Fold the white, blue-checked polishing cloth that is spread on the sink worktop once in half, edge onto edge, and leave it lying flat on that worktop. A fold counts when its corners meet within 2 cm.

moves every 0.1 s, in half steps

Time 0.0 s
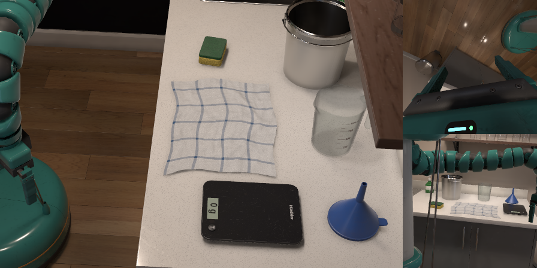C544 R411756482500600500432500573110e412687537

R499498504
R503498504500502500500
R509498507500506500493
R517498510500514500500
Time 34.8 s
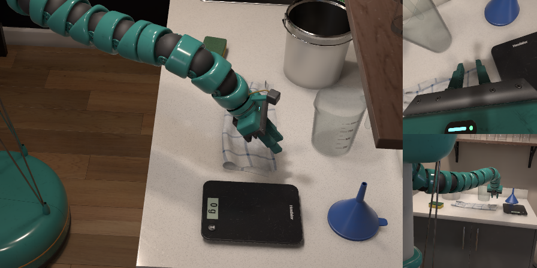C544 R552772529564576491485500401028e462720562

R498542504e504538499
R496534503e502534498
R496518501e502520496
hold
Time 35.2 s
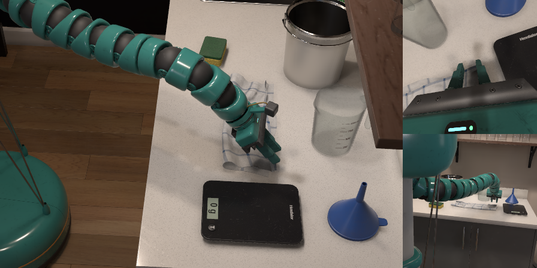C544 R552779529564576491485500401028e462728562

hold
hold
hold
hold
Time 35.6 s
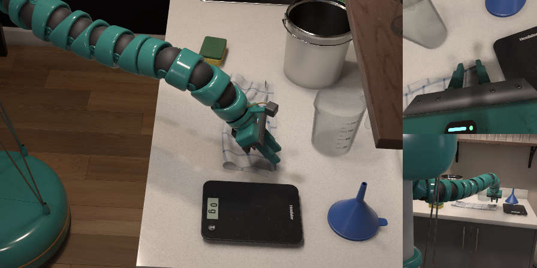C544 R552779529564576491485500401028e462728562

R496506503
R493514505
R491526505
R492532503500498500500
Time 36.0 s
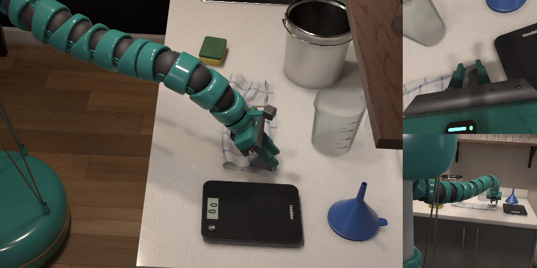C544 R552783529564576491485500401028e461732563

R494530503
R496520501
R498508502
hold
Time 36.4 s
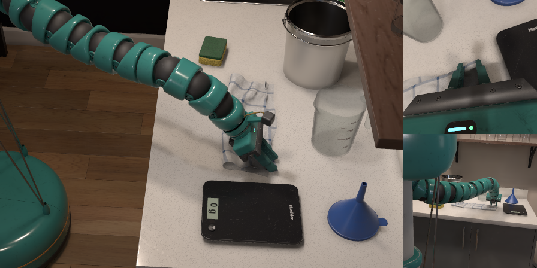C544 R552786530564576491486500401028e461734563

hold
R496504501
hold
R498506504500500500493
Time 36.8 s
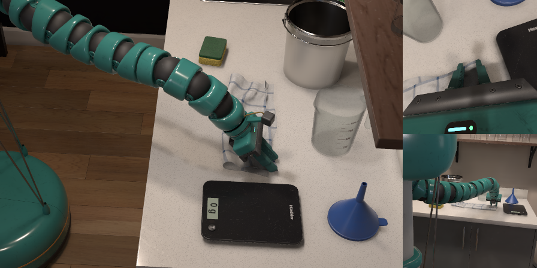C544 R552786529564576491486500401028e461734563

R497506506
R497506508500500502490
R499506510
R498504512502500502493
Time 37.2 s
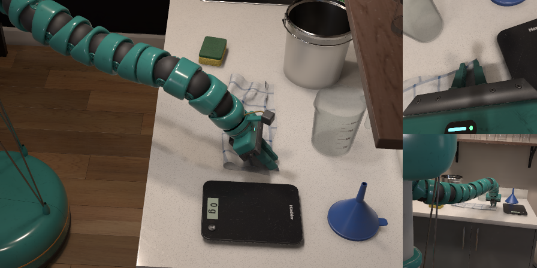C544 R552786530564576490486499401011e461735564

R498504512
R499506510502500500497
R499506510
R498504512
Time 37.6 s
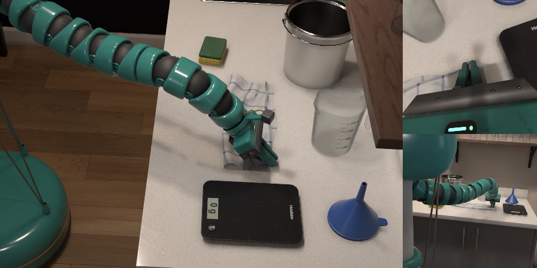C544 R552786531564576490485500401008e461737565

R498506512
R499506510
hold
R499506508500498502495
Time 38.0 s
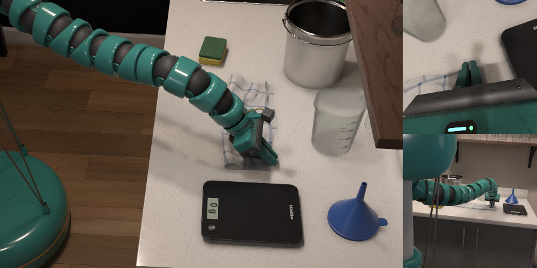C544 R552786532564576490486500401007e461738565

hold
R497506506502500502500
hold
R498506504
